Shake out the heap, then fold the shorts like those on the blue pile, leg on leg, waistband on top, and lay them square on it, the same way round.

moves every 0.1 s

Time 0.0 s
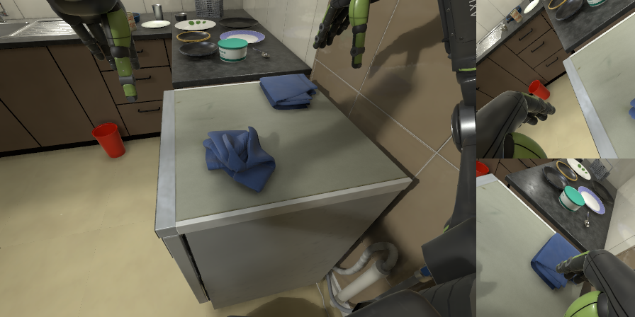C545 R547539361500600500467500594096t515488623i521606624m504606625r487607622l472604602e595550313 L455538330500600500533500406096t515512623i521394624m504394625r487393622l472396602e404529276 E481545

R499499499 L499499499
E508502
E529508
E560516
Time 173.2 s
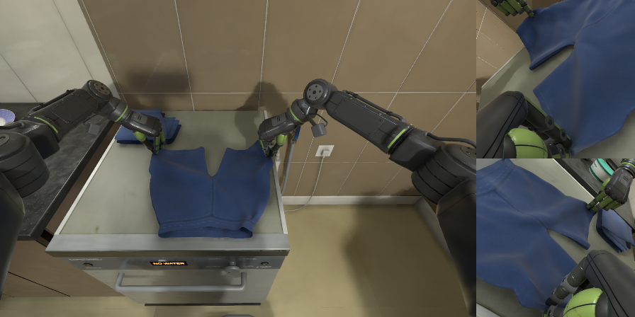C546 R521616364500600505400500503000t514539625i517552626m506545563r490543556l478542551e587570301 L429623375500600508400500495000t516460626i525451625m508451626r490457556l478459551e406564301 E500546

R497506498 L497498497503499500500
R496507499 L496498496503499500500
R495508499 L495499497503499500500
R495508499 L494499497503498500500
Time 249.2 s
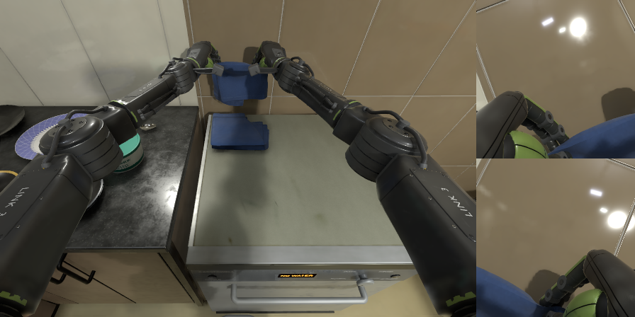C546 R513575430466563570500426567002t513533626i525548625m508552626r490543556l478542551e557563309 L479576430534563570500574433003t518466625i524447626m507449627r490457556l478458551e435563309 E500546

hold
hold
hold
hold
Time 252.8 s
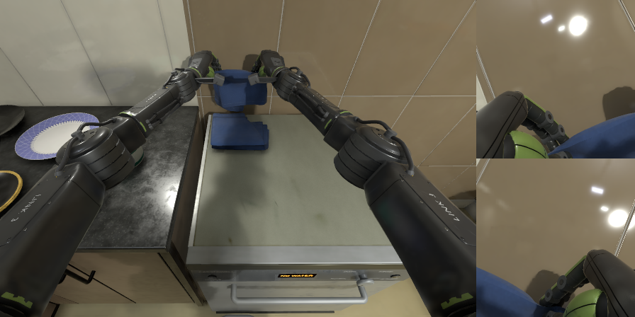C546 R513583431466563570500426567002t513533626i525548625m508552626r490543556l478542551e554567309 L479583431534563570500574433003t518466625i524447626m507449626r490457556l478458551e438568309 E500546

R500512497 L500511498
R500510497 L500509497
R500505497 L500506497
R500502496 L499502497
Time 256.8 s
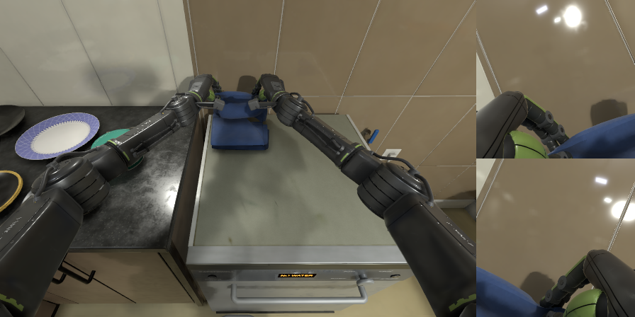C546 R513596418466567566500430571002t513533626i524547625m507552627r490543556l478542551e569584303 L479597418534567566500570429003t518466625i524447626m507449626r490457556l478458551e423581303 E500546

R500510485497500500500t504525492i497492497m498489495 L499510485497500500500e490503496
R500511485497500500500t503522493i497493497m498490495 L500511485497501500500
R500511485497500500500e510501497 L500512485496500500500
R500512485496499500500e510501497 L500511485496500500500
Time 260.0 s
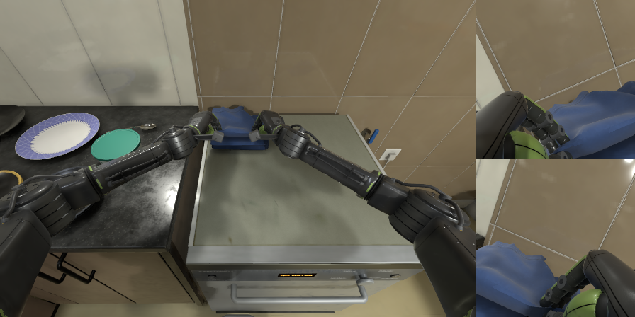C546 R513618394466581548500449586002t513534626i524548625m506552627r490543556l478542551e584592294 L479618393534581548501551414003t518466625i523447625m506450626r490457556l478458551e408587295 E500546

R501503491497500500500 L501502492497500500500
R500503491497500500500 L500503492496500500500
R501503492497500500500 L500502493497500500500
L500501494498500500500
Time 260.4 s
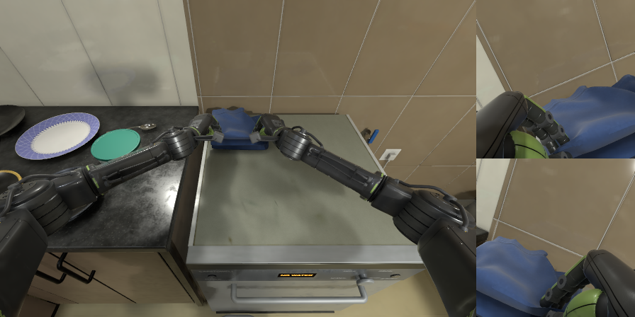C546 R514619391465582545500452588002t513534626i524548625m506553627r490543556l478542551e586592293 L479620391534583545501548412003t518466625i523447625m506449626r490457556l478458551e407586295 E500546

Rt504524492i497491496m499487494
Rt504527491i496490496m499486493
Rt505530489i496489495m499485492
R500501498t505532487i495487494m498483491
Rt505533486 L500500499i497514494
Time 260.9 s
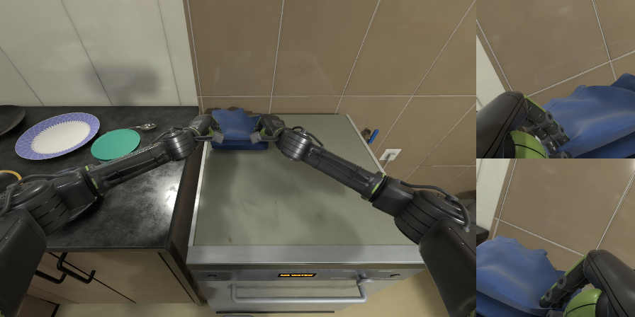C546 R514619390465583545500452588001t513534626i523548625m507553627r490543556l478542551e586592293 L479620390534583544500547412003t518466625i524447625m506449626r490457556l478458551e407586295 E500546

R500500498498500500500t504523491i497496498m499491494r500499502l500499501 L500499498499500500500t499478492i498507497m500508494r500501502l500501501
R500499497t503504497i502510501m499506497r500498507l501498505 L500498497498500500500t498496498i499493500m500492498r500501503l501501503
R500498497498500500500t503490499i502519501m500517499r500498506l500499506e501493503 L500497497498500500500t497509499i500484500m500483499r500502508l501503506
R500497496498500500500t502486499i500521499m500516498l501499507 L500496497498500500500t497512500i500483500m499482500r500502507l501502507
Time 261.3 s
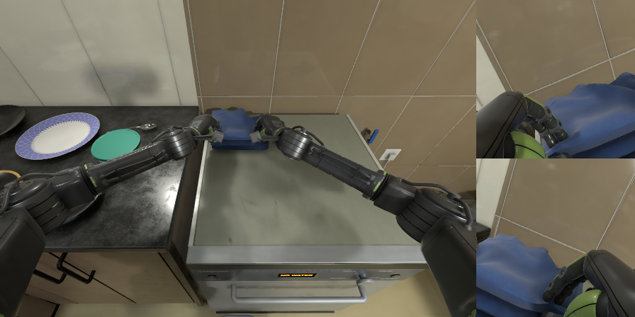C546 R514619390465584542500455589018t515531624i524562626m506565626r490541562l478540556e586591294 L479620389534584542501545411018t516470624i524436625m507437625r490459562l479461556e406585295 E500546

R500494497498500500500t501485500i500516499m500512499r500500502 L500495497t498513500i500487500m499486500
R500496496498500500500t500494500i500506500m500504500r500500502 L500495496498500500500t499505500i500495500m500495500r500500502
R500495497498500500500t500499500m500500501r500500502 L500496496498500500500i500500499r500500502
R500496496498500500500r500500502 L500496497498500500500t500499500i500501500m500501500r500500501
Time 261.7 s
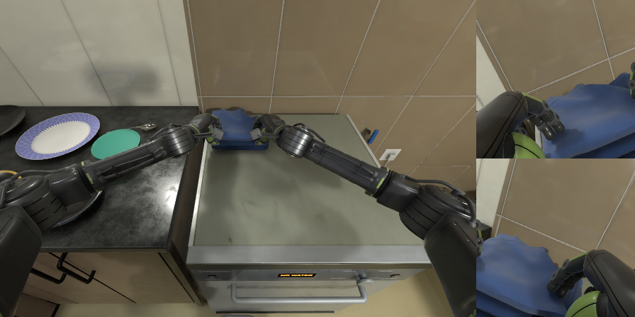C546 R514618388465585540500458591035t515522624i524572626m506572625r490540564l479540559e587588294 L479619388534585540501542409035t515478624i524429625m506428625r490460566l479461559e405583295 E500546

R500496496498500500500t500501500i500499500r500500502 L500496497498500500500i500501500
R500497496498500500500 L500495496498500500500
R500496497498500500500 L500496496
R500495497 L500495497499500500500e499492503
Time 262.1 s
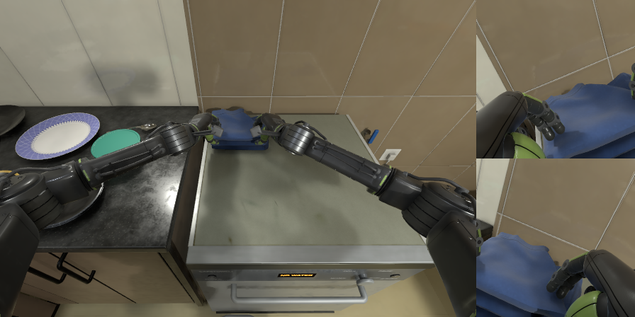C546 R514617387465586537500460592034t515522624i524571626m506571626r490540566l479540560e588587295 L479617387534586538501540408034t515477624i524429625m506429625r490460566l479461559e405582295 E500546

R500493497499500500500 L500494497499500500500e499492503
R501491497 L500492497
R501489497 L499490497
R501489497 L499489497
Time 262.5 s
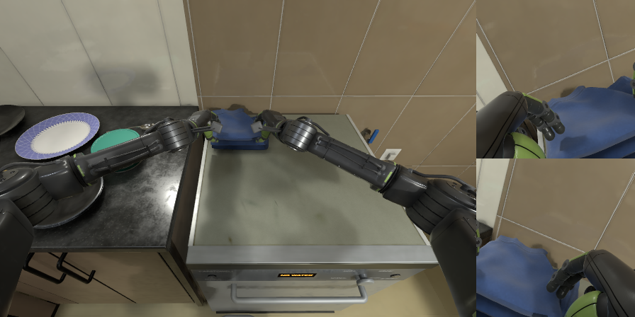C546 R514614386465586537500461592034t515522624i524571626m506571626r490540566l479540560e589585295 L479614386534586537501539408033t515477624i524429625m506429625r490460566l479461559e404579296 E500546

R502489497 L499489497
R503489497 L497489497
R504489496501500500500 L496488496501500500500
R505489495 L496489495
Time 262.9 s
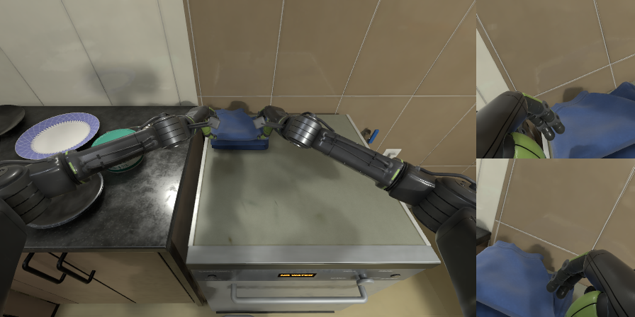C546 R515609385465586537500460592034t515522624i524571626m506571626r490540566l479540560e591584294 L478610385534586538501540408033t515477624i524429625m506429625r490460566l479461559e402577295 E500546

R507490494502500500500 L495490494501500500500
R508490494 L494490494502500500500
R509491493501500500500 L493489493
R509490493501500500500 L494490493501500500500
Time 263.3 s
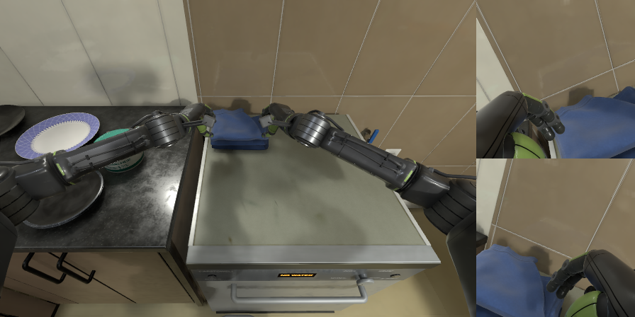C546 R519606383466585539500458591034t515522624i524571626m506571626r490540566l479540560e594583293 L475606383534585540501542409033t515477624i524429625m506429625r490460566l479461559e399576294 E500546

R507494495 L495493496
hold
R500499499 L500499499
hold
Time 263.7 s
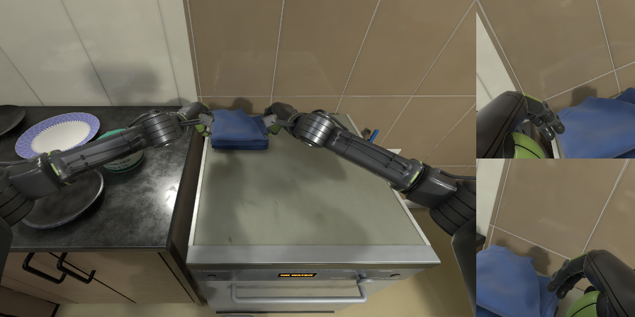C546 R520605382466585539500458591034t515522624i524571626m506571626r490540566l479540560e596582292 L474605382534585540501542409033t515477624i524429625m506429625r490460566l479461559e397575293 E500546

R500498499 L500499498
R504498497500499500500 L499497495
R509498495500498499500 L497495492
R514498493499497499500e513491493 L496493488
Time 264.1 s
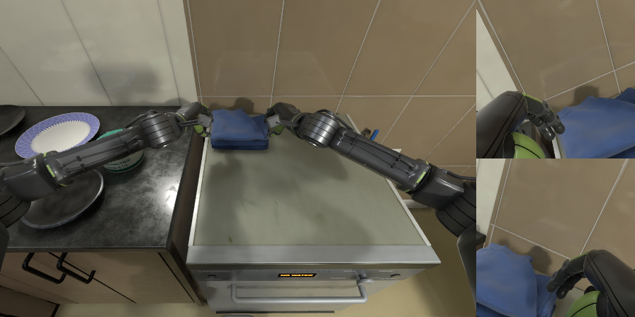C546 R522605381466586538498458591034t515522624i524571626m506571626r490540566l479540560e598581291 L474604380534585540501542409033t515477624i524429625m506429625r490460566l479461559e396575292 E500546

R518497491498497500500e517488491 L495491484
R524496489498496500500 L493488480
R527497487498495499500 L492487477
R529495487497494499500 L492486475e485491489
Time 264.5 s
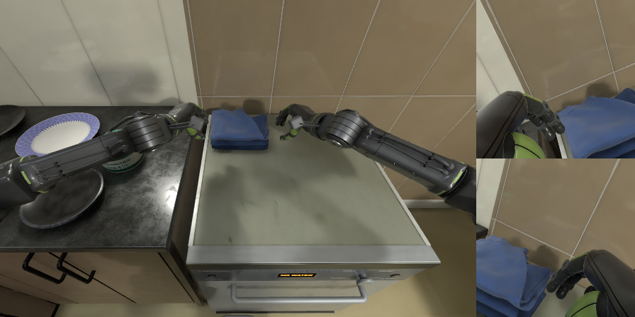C546 R533604376464587534492461592034t515522624i524571626m506571626r490540566l479540560e607576285 L471599372534585540501542409033t515477624i524429625m506429625r490460566l479461559e391574288 E500546

R529496487497494499500 L492487475
R529496487497494499500 L491487476
R529497486497494499500 L491487476
R529496487497494499500 L491487475
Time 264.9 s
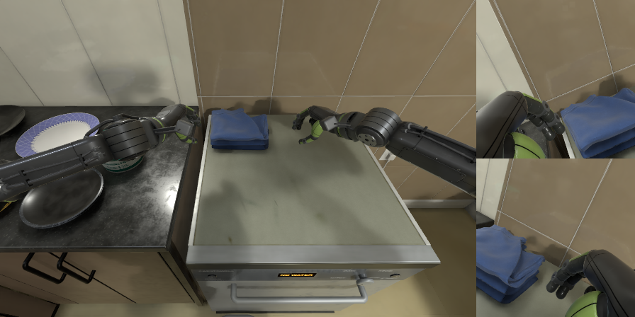C546 R545603371463589527483465592034t515522624i524571626m506571626r490540566l479540560e615570277 L467594361534585540501542409033t515477624i524429625m506429625r490460566l479461559e384570282 E500546

R528496487497495499500 L492487476
R525496488498495499500 L493488479
R520497490498496499500 L494490483
R515498493498497500500 L495492487
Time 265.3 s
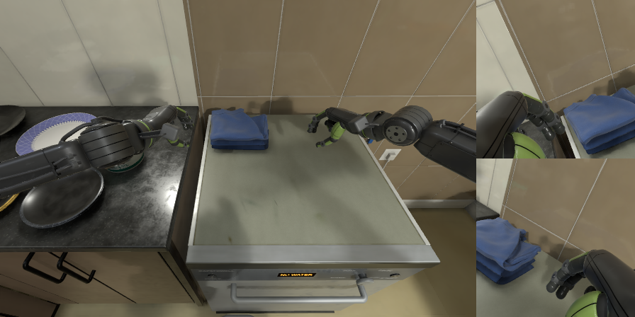C546 R555602367463590522477468592034t515522624i524571626m506571626r490540566l479540560e621566271 L464590354534585540501542409033t515477624i524429625m506429625r490460566l479461559e379568277 E500546

R510498494499498500500 L496494490
Re502496497
R501499498
L500499499
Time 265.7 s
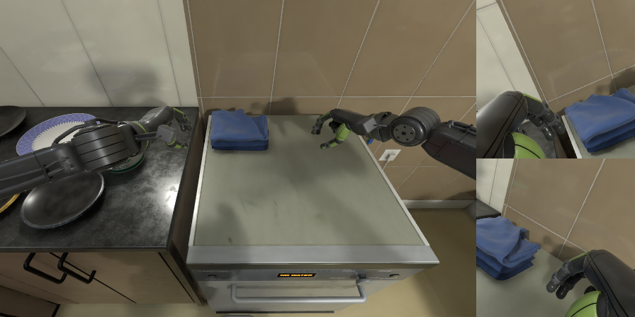C546 R558602366462590521476469592034t515522624i524571626m506571626r490540566l479540560e622565269 L463589352534585540501542409033t515477624i524429625m506429625r490460566l479461559e378567276 E500546

hold
hold
hold
hold
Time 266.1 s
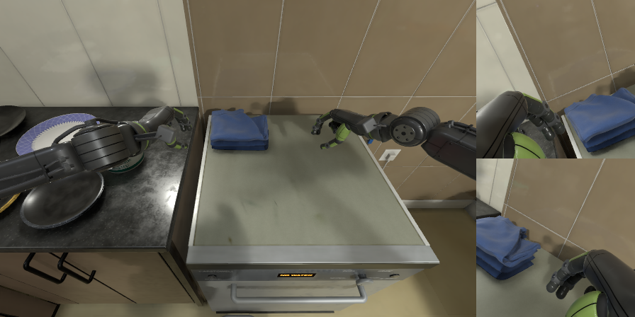C546 R557602366462590521476469592034t515522624i524571626m506571626r490540566l479540560e622565269 L463589352534585540501542409033t515477624i524429625m506429625r490460566l479461559e378567276 E500546

hold
hold
hold
hold
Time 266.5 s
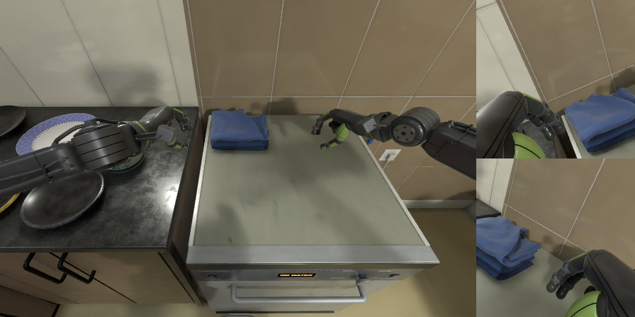C546 R557602366462590521476469592034t515522624i524571626m506571626r490540566l479540560e622565269 L463589352534585540501542409033t515477624i524429625m506429625r490460566l479461559e378567276 E500546

done
